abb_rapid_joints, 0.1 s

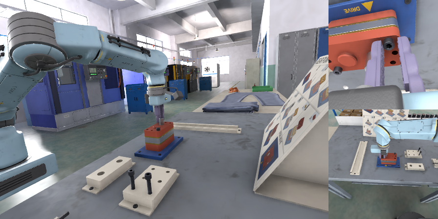R joints -84 -64 -104 88 -91 94 -133, 361 -480 94, 0 0 -100, 100 3 0, 17. Torso joints 501. Camera -171 -785 237, 87 46 -18, 45 -89 -8
MoveAbsJ [-83.9,-63.8,-103.5,88.4,-91.5,94.3,-133.4], vmax, fine, tool0;
g_MoveTo 16.7;
Set_torso [500.7];

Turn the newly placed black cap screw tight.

g_MoveTo 0.0;
